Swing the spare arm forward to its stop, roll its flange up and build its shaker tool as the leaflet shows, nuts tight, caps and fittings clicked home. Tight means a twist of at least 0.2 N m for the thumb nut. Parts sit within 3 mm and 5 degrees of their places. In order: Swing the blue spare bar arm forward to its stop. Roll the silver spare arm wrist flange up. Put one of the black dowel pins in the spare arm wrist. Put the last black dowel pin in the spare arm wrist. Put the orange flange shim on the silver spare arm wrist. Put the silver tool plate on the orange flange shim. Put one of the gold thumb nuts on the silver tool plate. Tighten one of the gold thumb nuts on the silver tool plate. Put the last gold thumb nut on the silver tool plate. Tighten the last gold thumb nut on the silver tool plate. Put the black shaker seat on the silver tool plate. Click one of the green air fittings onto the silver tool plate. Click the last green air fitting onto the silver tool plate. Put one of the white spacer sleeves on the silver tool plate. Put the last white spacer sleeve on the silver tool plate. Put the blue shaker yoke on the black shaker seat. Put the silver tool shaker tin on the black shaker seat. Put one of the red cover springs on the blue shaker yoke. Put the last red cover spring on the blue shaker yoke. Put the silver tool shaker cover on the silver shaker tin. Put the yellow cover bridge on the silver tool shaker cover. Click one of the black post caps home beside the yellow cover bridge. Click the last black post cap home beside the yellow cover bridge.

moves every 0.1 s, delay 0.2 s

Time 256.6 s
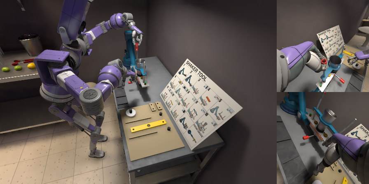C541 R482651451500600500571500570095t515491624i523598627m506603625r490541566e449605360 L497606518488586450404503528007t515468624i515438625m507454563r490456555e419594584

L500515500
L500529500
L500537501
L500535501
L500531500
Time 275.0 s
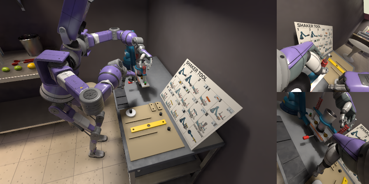C541 R482651451500600500571499570072t515488623i516606624m506543574r490541566e448605358 L511628469476563426404496528022t515479624i515428626m506457574r490460566e448600567

R503524462t499511500i499488500 L498476538515490501500
R503525460t500509500i500489500 L493479543515490501500
R503525461t500511500i500488500e470499481 L488482545515490501500e477481515
R504525462t500511500i500488500 L486484546515490501500e476483514
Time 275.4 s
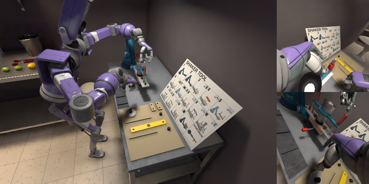C541 R483660436500600500571500570045t515505625i515587625m506543574r490541566e435608349 L512617484485576437401492513022t515479624i515428626m506457574r490460566e441591572

R504526464t500509500i500489500 L486483546515490501500e477487513
R502526475t500509500i500495500 L486485545515490501500e480490510
R501523488t500501499i500496499 L485486544515490501500e481492509
R500515496t501512497i502484496m500500498r500500498 L480493542516490501500e480494509
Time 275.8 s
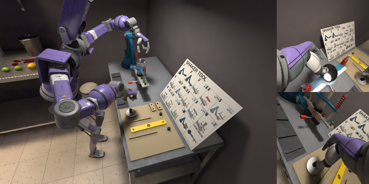C541 R485671421500600501571499570027t515516625i515573626m506543574r490541566e425608343 L507611504493588452401490496022t515479624i515428626m506457574r490460566e432585578

Rt500502500i500499500m500501500r500499500 L475501537516490501500
Rt501508499i501495499r500500499 L469511533516490501500
Rt501517496i501488496m500500498r500500498 L466518528515490501500
Rt500499501i499504501m500500501r500500501 L464521527515490501500
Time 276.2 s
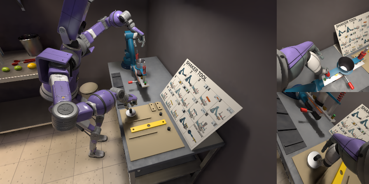C541 R485676419500600500571499570015t515524624i516565624m506544573r490540565e425609343 L498609522499596472403493478022t515479624i515428626m506457574r490460566e422585582

L464522526515490502500
Rr500500502 L469519521512492502500
L476515516510494501500
Rt500498500 L486509509506496501500
